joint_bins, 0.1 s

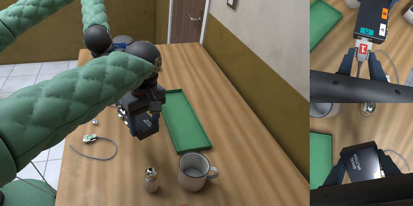R joints 123 40 -115 105 -68 82 -63, 754 -165 158, 2 -2 -100, -85 -52 0, 64. L joints 117 39 -107 122 88 -43 -148, 685 -39 156, 35 -55 -76, -84 -54 0, 30. Torso joints 552. Camera 748 -628 621, 6 77 -63, 100 -6 2

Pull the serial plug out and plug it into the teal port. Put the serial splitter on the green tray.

128 128 128 128 128 128 128 126 128 129 128 129 129 127 127 0 128
